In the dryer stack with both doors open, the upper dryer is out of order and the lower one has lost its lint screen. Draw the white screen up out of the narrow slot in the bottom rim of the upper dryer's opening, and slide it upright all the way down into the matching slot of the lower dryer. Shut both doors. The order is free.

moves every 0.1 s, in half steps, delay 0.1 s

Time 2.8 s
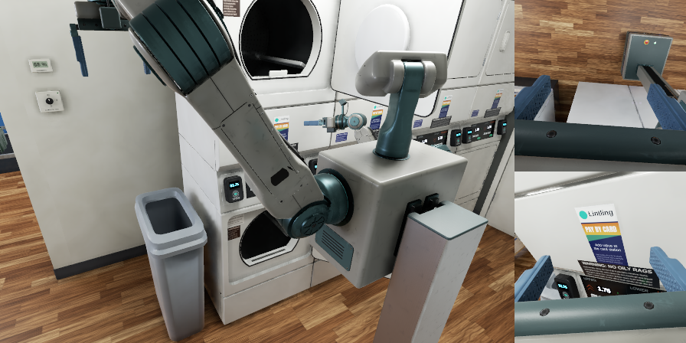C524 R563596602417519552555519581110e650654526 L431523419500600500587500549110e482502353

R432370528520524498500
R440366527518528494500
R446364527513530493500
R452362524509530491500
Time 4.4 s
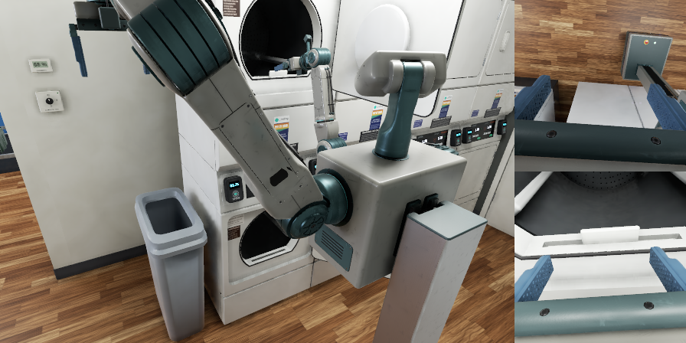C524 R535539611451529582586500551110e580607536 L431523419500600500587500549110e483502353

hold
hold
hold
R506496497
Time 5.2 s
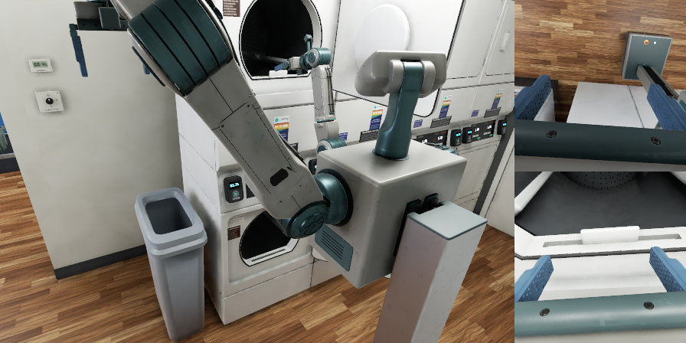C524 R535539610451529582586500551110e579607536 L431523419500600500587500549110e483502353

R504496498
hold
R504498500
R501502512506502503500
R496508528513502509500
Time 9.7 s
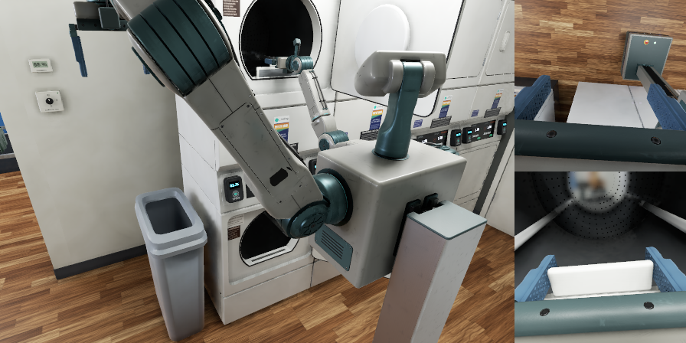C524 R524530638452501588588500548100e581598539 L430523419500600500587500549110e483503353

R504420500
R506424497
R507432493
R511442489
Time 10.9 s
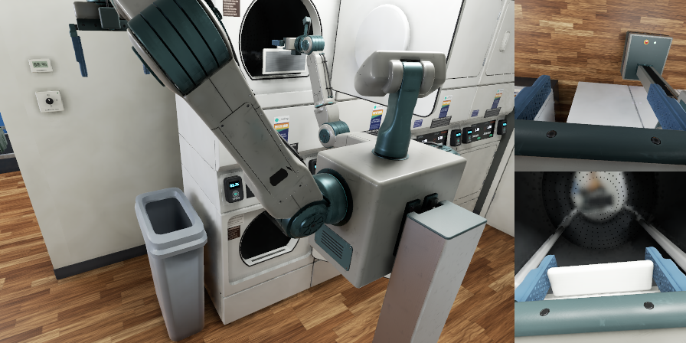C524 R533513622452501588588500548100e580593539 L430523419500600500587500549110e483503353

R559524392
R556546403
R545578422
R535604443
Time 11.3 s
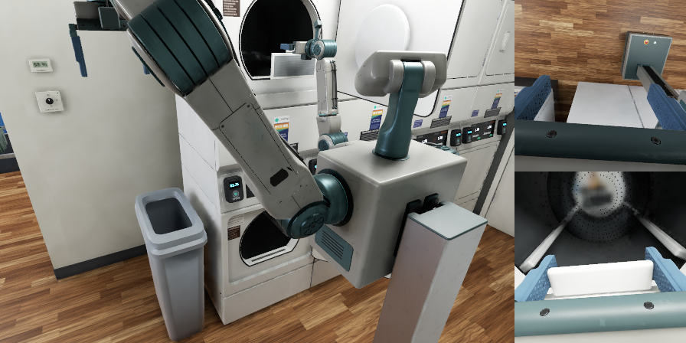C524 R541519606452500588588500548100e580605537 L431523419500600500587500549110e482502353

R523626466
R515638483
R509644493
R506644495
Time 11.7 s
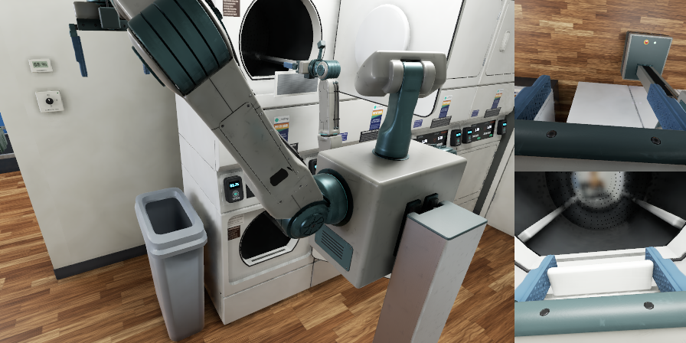C524 R544536602452501588588500548100e582620533 L430523419500600500587500549110e482502353

R504636498
R504626498
R504604498
R504580498
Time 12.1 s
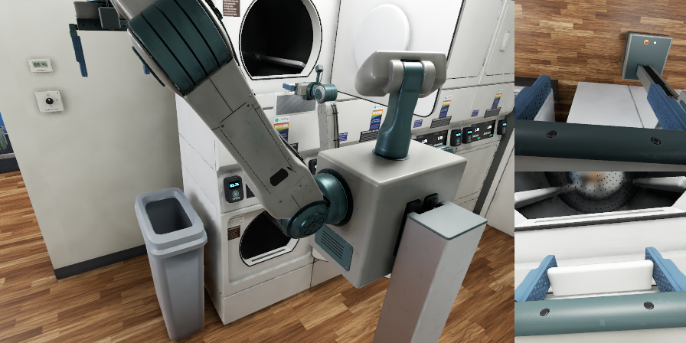C524 R544559602452500588588500548100e587642523 L431523419500600500587500549110e482502353

R504548498
R504524498
hold
hold
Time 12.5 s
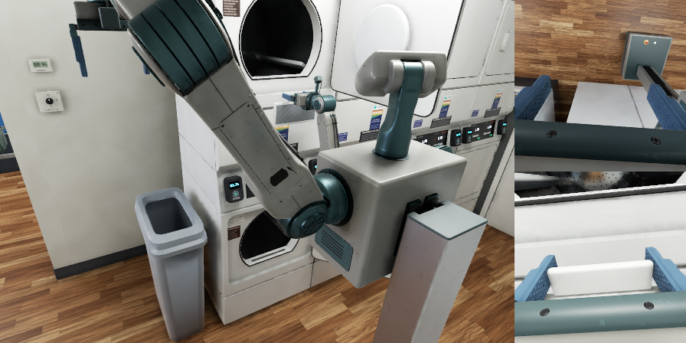C524 R544566602452501588588500548100e588647520 L431523419500600500587500549110e482502353

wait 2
R504498500
R504504500e500506500 L504502500e498506504
R504512500e500514500 L504512498e498514504
R504522498e500526500 L504522498e498524504
R504530498e500534500 L504532498e498534504
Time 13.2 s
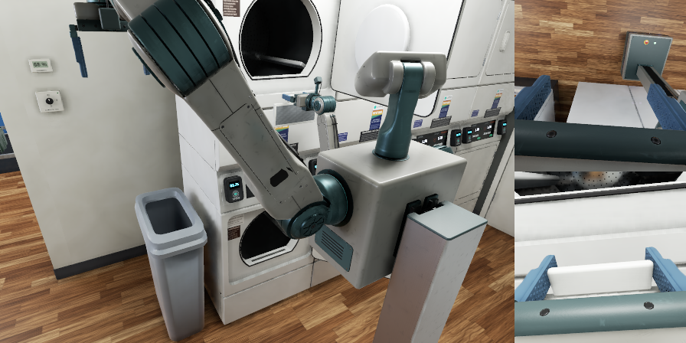C524 R544567602452501588588500548100e588649519 L431524419500600500587500549110e482504353

R504540498e500544500 L504540500e500542504
R504548500e502552500 L504548500e498550504
R504558500e502560498 L506558499e498556500
R504566500e503566494 L506566497e496562496
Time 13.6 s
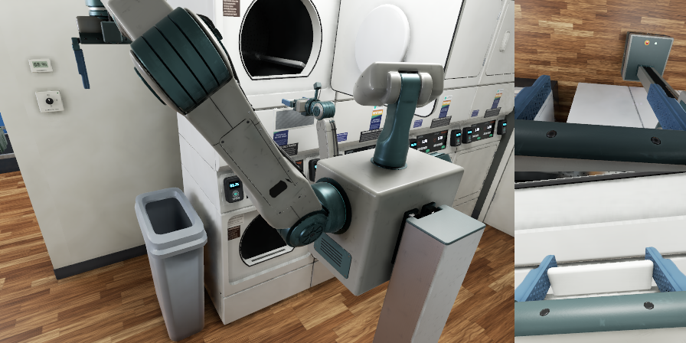C524 R544574602452501588588500548100e588656519 L430531419500600500587500549110e482511353

R504564498e502564496 L506564497e496560498
R504560498e502562496 L504560498e496560500
R504556498e500558498 L504556498e498556504
R504556500e500558500 L504554498e498556504
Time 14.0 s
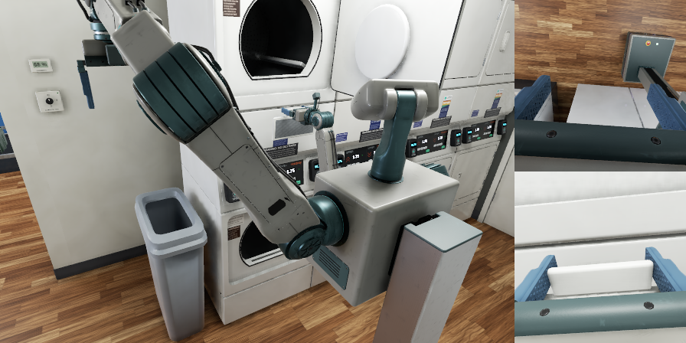C524 R544584602452501588588500548100e589666519 L431541419500600500587500549110e482521352

R504554500e500556502 L504552500e501556506
R504554500e500558502 L504552500e501556506
R504554498e500558500 L504554500e499556506
R504554498e500558500 L504554498e498556504
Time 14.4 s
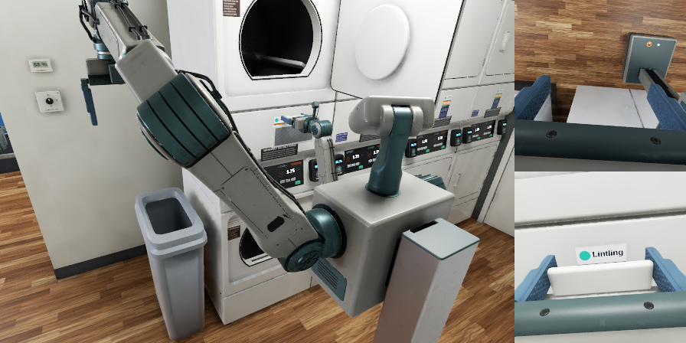C524 R544592602452501588588500548100e589673519 L431549419500600500587500549110e482528352

R504556498e500558498 L504556498e498558502
R504554498e500558500 L504554498e498556502
R504554500e500558500 L504554498e498556504
R504552500e500556502 L504552500e500556504
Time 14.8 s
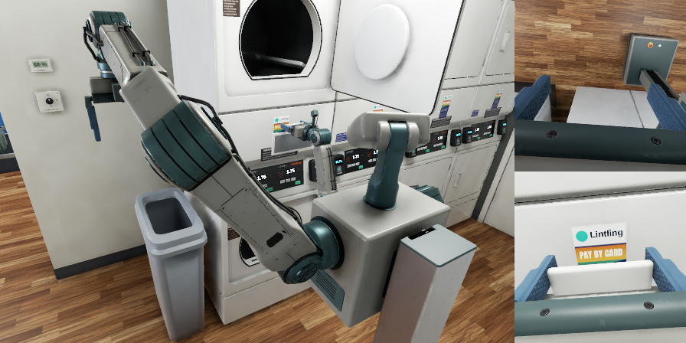C524 R544601602452501588588500548100e589682519 L431558419500600500587500549110e482537352

R504552500e500556502 L506552499e501556506
R504556500e500558500 L506556499e498558504
R504556498e500558500 L504556498e498558504
R504554498e500558500 L504554498e498558504
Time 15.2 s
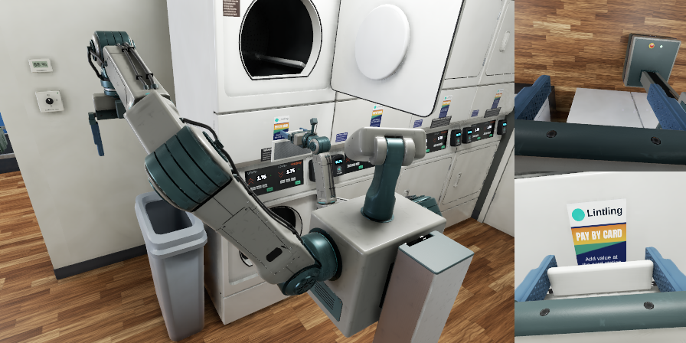C524 R544610602452501588588500548100e589690519 L431567419500600500587500549110e482545352

R502556498e500560498 L504556498e498558504
R502554498e500558500 L504554498e498556504
R504554500e500558500 L504554500e498556504
R504554500e500558500 L504554500e498556504
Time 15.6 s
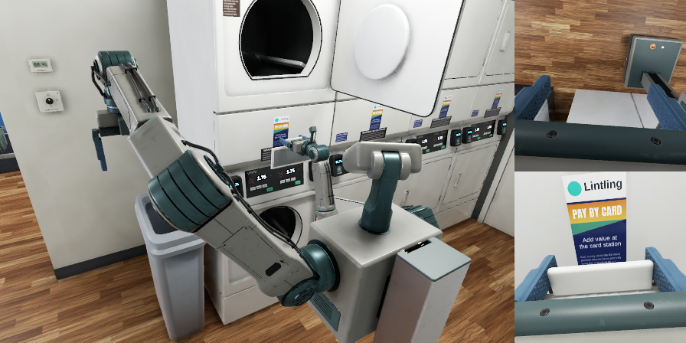C524 R544619602452501588588500548100e589700519 L431576419500600500587500549110e482555352

R504554500e500558500 L504552500e498556504
R504554498e500558500 L504554498e498556504
R504554498e500558500 L504554498e498556504
R504554498e500558500 L504556498e498558502
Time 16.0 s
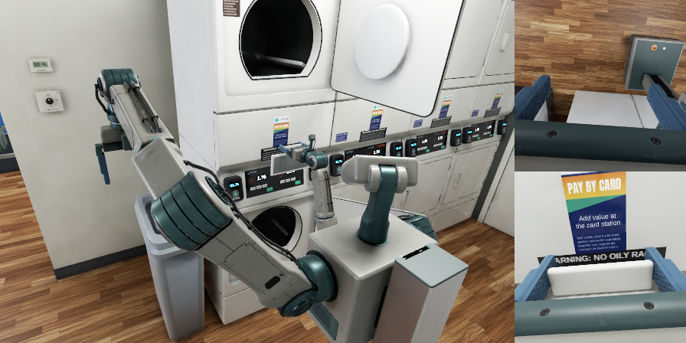C524 R544628602452501588588500548100e589708519 L431585419500600500587500549110e482563352

R502554500e500558500 L504554498e498556504
R502556500e500558500 L504554500e498556504
R502554500e500556500 L504552500e500556504
R504554498e500558500 L504554500e498556504
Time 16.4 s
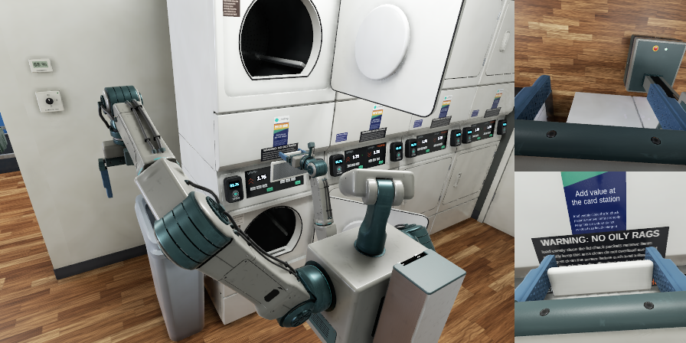C524 R544637602452501588588500548100e589717519 L431594419500600500587500549110e482572352

R504554498e500558500 L504554498e498556504
R504552498e500558500 L504554498e498556504
R502554500e500558500 L504554498e498556504
R502550500e500554502 L504550498e501554506
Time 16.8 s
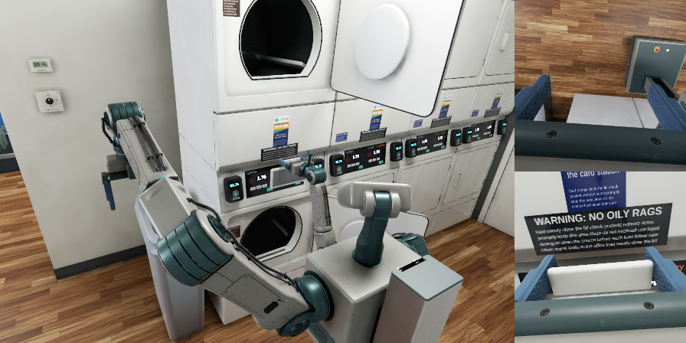C524 R544646602452501588588500548100e589728519 L431603419500600500587500549110e482583352

R502546500e498552504 L504544500e503552508
R504536500e497544506 L504536500e503546510
R504526498e498534504 L504526500e503534510
R504516498e500522502 L504518498e501522506
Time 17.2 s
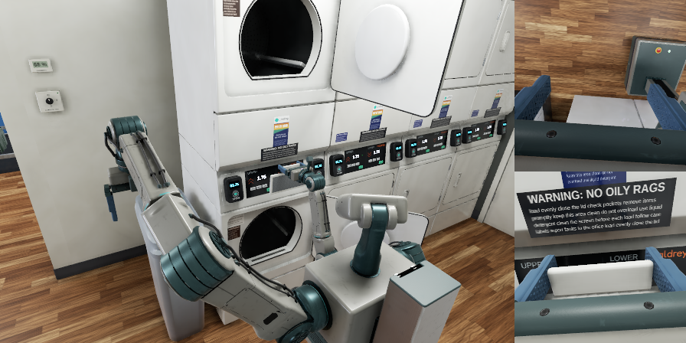C524 R544653602452501588588500548100e588734519 L431610419500600500587500549110e482589353

L504508498
hold
hold
hold
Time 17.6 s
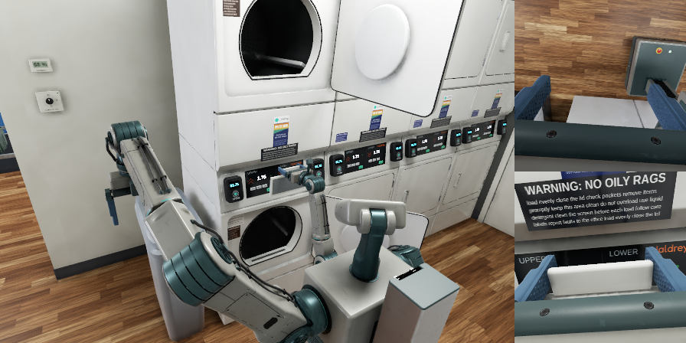C524 R544655602452501588588500548100e588737520 L431612419500600500587500549110e483592353

hold
R504502500 L504502500
R504506500e502510500 L504506500e498508504
R504514500e502518500 L504516498e498518504
R502524500e500528500 L502524498e498528504
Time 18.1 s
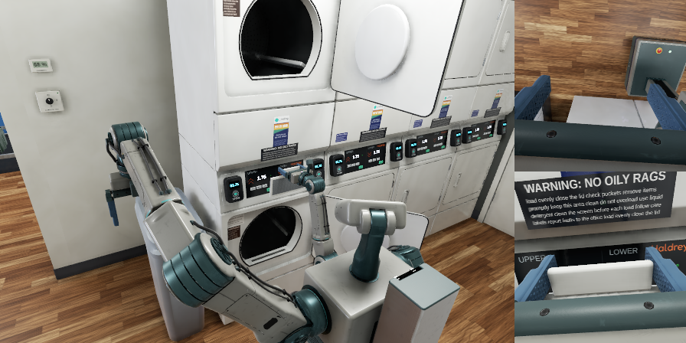C524 R544657602452501588588500548100e588738519 L431614419500600500587500549110e482593353

R502534500e500538500 L502534500e498538504
R502544500e500548500 L502544500e498546504
R502552498e500556498 L504552500e498554502
R504562498e502564496 L504560500e496560498
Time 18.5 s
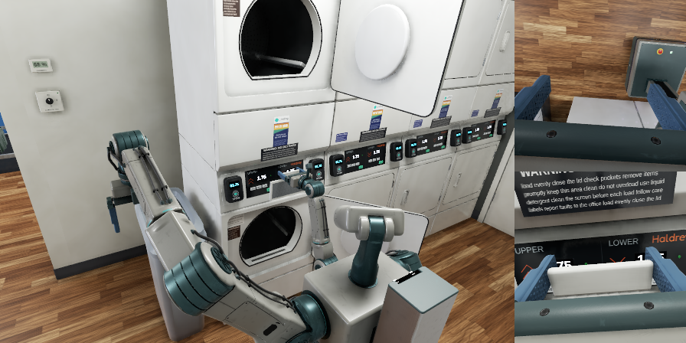C524 R544663602452501588588500548100e588744519 L431620419500600500587500549110e482600353

R504566498e503568494 L504566498e496562496
R504566500e503566494 L504566498e496562496
R502560500e502562498 L504560498e496560498
R502556500e502560498 L504556500e498558502
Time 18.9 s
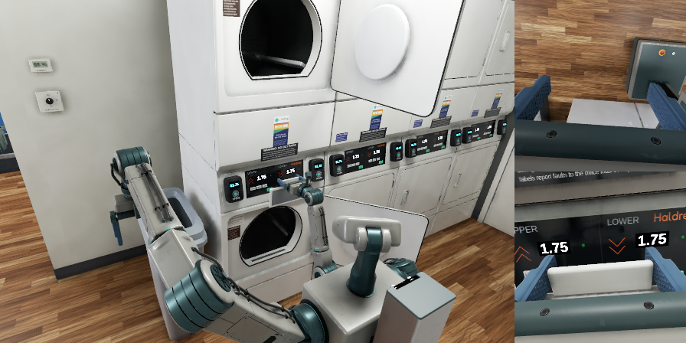C524 R544672602452501588588500548100e589752519 L431629419500600500587500549110e482607352

R502556500e500558500 L504554500e498556504
R504554498e500558500 L504552500e500556504
R502554498e500558500 L502554498e498556504
R502552498e500556500 L502552498e498556504
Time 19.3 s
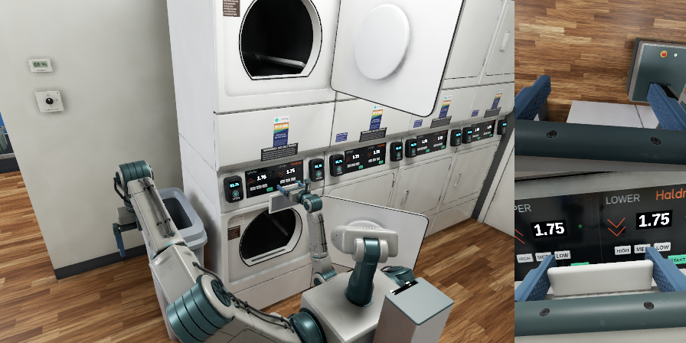C524 R544683602452501588588500548100e589763519 L431639419500600500587500549110e482618352

R502554500e500558500 L502554498e498556502
R502554500e500558500 L504554500e498556504
R504554500e500558500 L504554500e500556504
R504556500e502560500 L504556500e498558502
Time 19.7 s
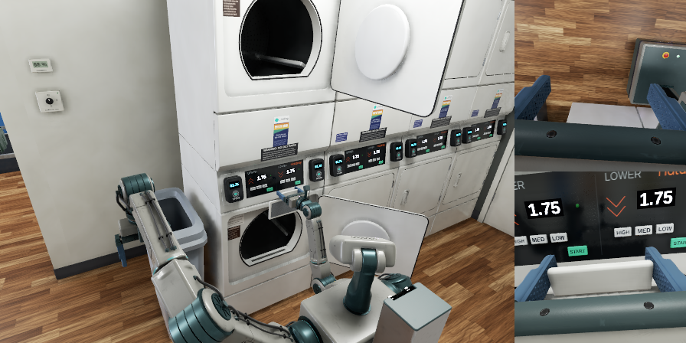C524 R544690602452501588588500548100e589770519 L431647419500600500587500549110e482625352

R504556500e502558500 L504554498e498558502
R502554498e500558500 L502554498e498556502
R502554498e500558500 L502552498e498556504
R502552498e500556500 L502552500e500556504
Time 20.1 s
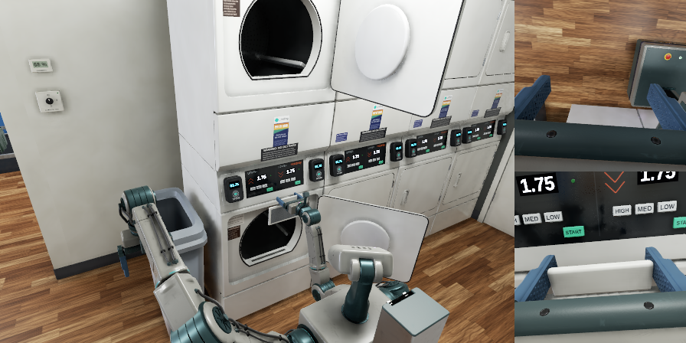C524 R544699602452501588588500548100e589779519 L431656419500600500587500549110e482634352

R502552500e500556500 L504552500e500556504
R502554500e500558500 L504556500e498556502
R502554500e500558500 L504554500e498556502
R502554500e500558500 L502554498e498556502
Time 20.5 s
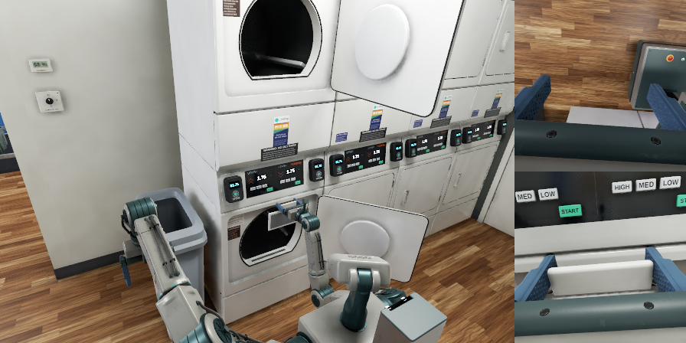C524 R544709602452501588588500548100e589790519 L431666419500600500587500549110e482645352

R502552500e500556500 L502552498e500556504
R504554500e500558500 L504552498e500556504
R504554498e500560500 L504554500e500558502
R504556498e502560500 L504556500e498558502
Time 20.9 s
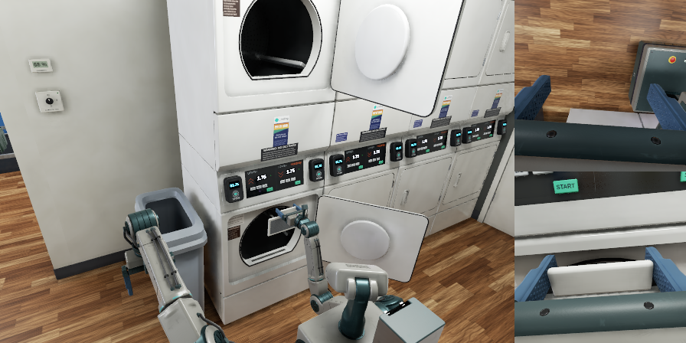C524 R544717602452501588588500548100e589796519 L431674419500600500587500549110e482651352

R502556498e500560500 L502556500e498558502
R502558500e500560498 L502556500e498558502
R502554500e500558500 L502554498e498558502
R502554500e500558500 L502554500e498556502
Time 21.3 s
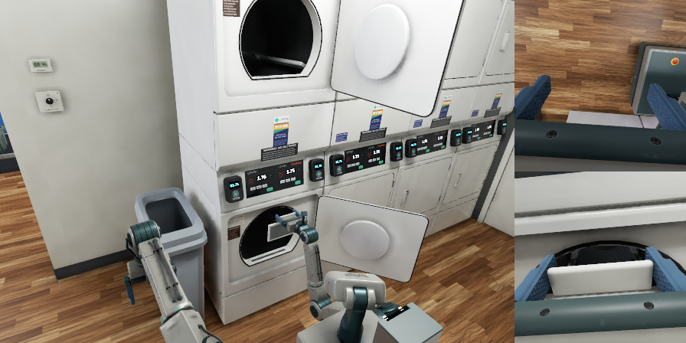C524 R544726602452501588588500548100e589805519 L431683419500600500587500549110e482660352

R502552500e500556500 L504552498e498556502
R502552500e500556500 L504552500e498556502
R502552500e500556500 L504552500e500556504
R502552498e500556500 L502552500e500556504
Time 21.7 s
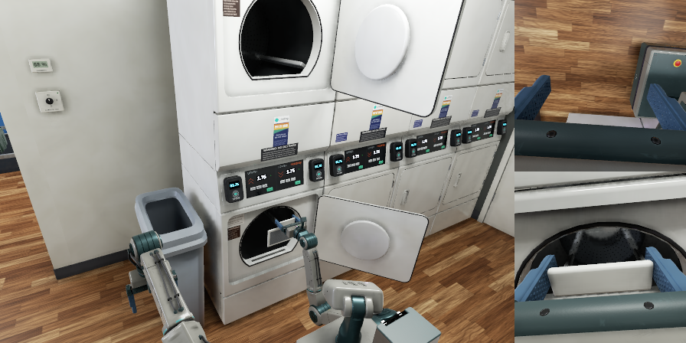C524 R544736602452501588588500548100e589816519 L431692419500600500587500549110e482671352

R502550498e500556502 L502550500e501554506
R502544498e498552504 L502544498e503552508
R502536500e499542506 L502536498e503544508
R502526500e498532504 L504526498e503534506
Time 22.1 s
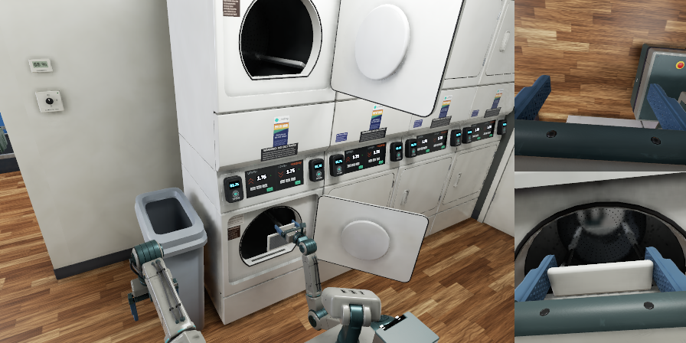C524 R544742602452501588588500548100e589822519 L431699419500600500587500549110e482677353

R502514500 L504516500e500520504
hold
hold
hold
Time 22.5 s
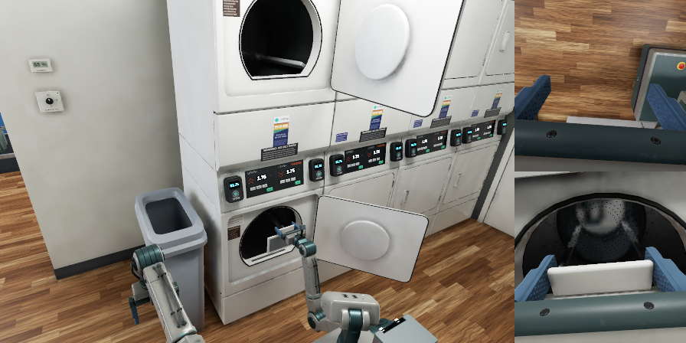C524 R544745602452501588588500548100e588826520 L431702419500600500587500549110e483682353

hold
R499518508
R491536517
R485564531
R480582542
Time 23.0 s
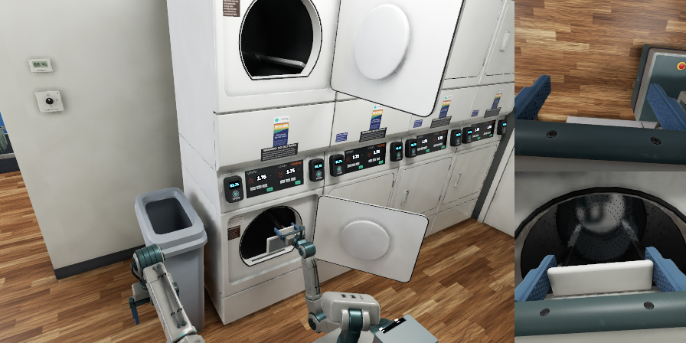C524 R543748604452501588588500548100e589827519 L431702419500600500587500549110e482682353

R474600550
R473608555
R471614557
R469614559
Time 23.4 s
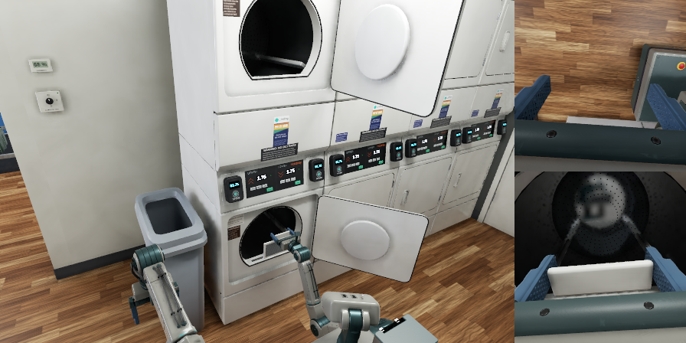C524 R539763611452501588588500548100e591833515 L431702419500600500587500549110e482682353

R467604561
R466594565
R464572569
R462556574
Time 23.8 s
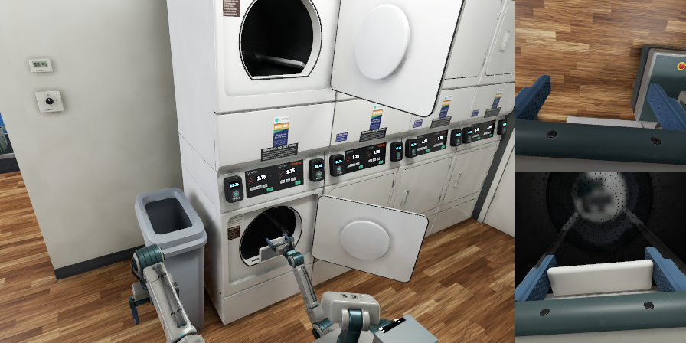C524 R533780621452501588588500548100e594837512 L431702419500600500587500549110e482682353

R462538574
R464524569
R469514561
R474508550
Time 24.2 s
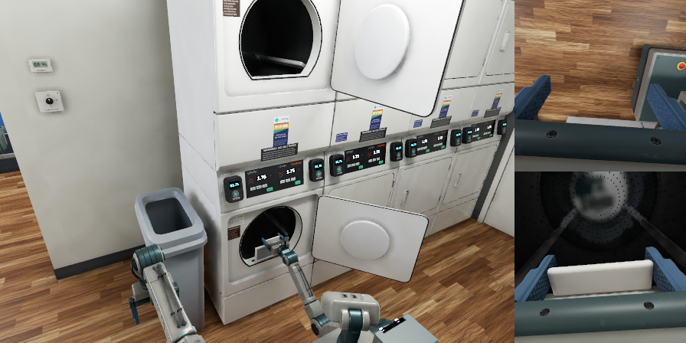C524 R526787634452500588588500548100e592831517 L431702419500600500587500549110e482682353

R483502534
hold
hold
hold
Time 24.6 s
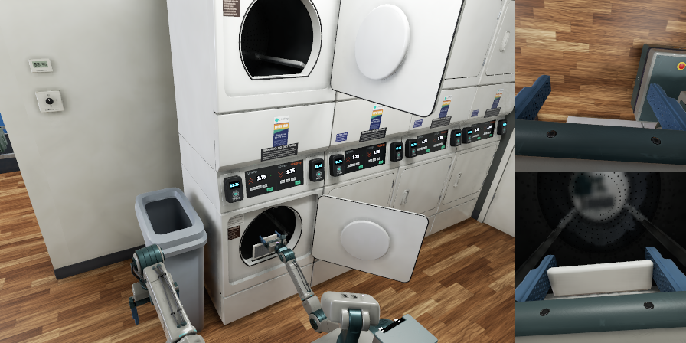C524 R524788638452501588588500548100e591828520 L431702419500600500587500549110e482682353

hold
hold
hold
R500496500
hold
hold
R500496498
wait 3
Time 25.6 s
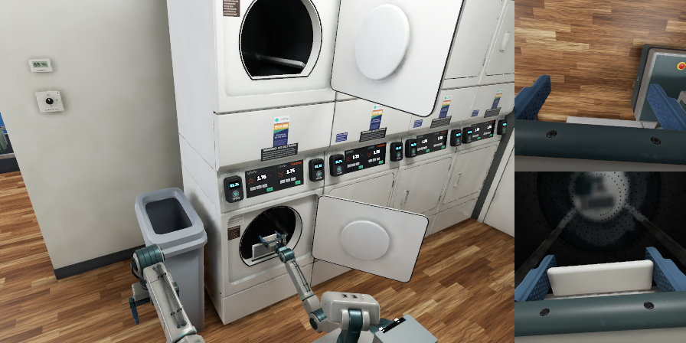C524 R523788638452501588588500548100e591828520 L431702419500600500587500549110e482682353

R502506500
R504512502500500502500
R504522502
R504528502
R502538500
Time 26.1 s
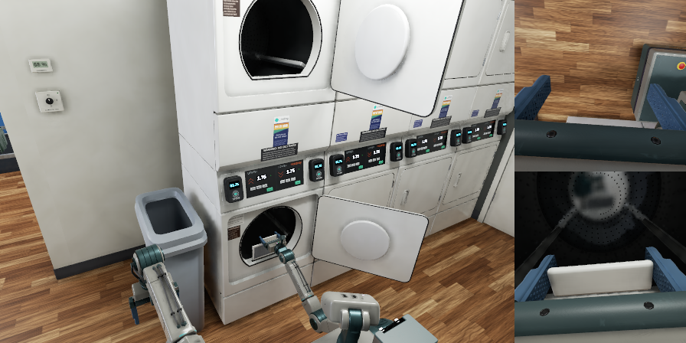C524 R524790638452500588588500548100e591829519 L431702419500600500587500549110e482682353

R502550500
R502564500
R502574500
R502580500
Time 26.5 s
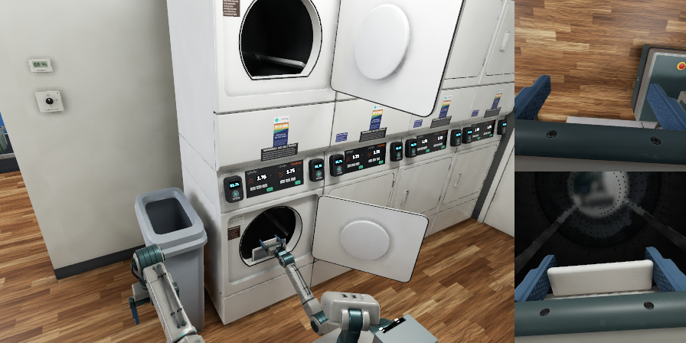C524 R524797638452500588588501548100e592831518 L431702419500600500587500549110e482682353

R500580498
R500576498
R500568498
R502552500
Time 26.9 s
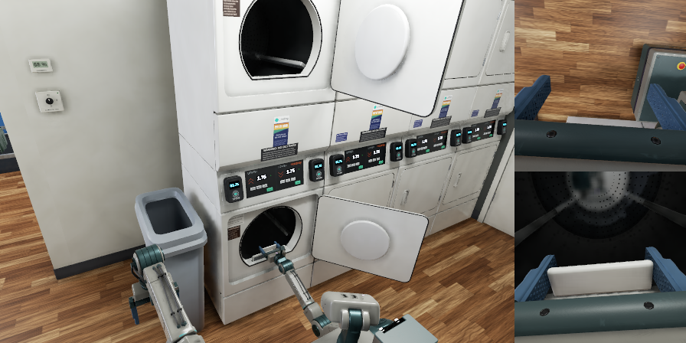C524 R524810638452500588588501548100e594835515 L431702419500600500587500549110e482682353

R502538500
R502528500
R502520500
hold
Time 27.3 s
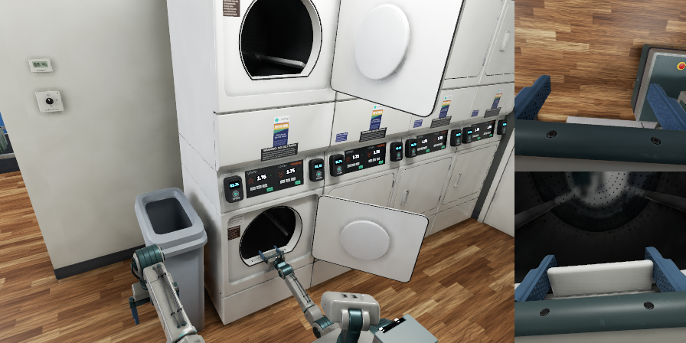C524 R524817638452500588588501548100e595836514 L431702419500600500587500549110e482682353

R502506500
hold
hold
R500502500500500500511
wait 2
